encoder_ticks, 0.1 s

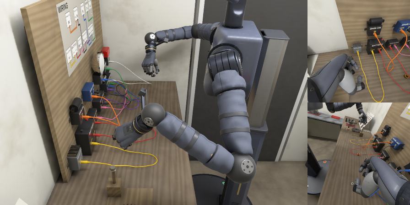R joints 62 65 -70 105 116 -72 -41, 409 -223 189, -33 6 -94, 19 98 -1, 11, tips 17 29 106, 18 65 108, 6 44 74, -10 40 66, -21 39 60. L joints -22 42 35 130 64 -81 41, 382 359 191, 4 -53 -84, -92 -34 17, 10, tips 18 -29 107, 17 -65 108, 7 -43 74, -10 -40 66, -21 -39 59. Torso joints 753. Base. Camera 133 1054 781, 19 -84 -51, -97 -22 1
2757,2785,1247,3239,3371,1230,1579,11,17,29,106,18,65,108,6,44,74,-10,40,66,-21,39,60,1796,2523,2451,3528,2781,1126,2517,10,18,-29,107,17,-65,108,7,-43,74,-10,-40,66,-21,-39,59,753,0,0,2048

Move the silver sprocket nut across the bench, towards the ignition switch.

done
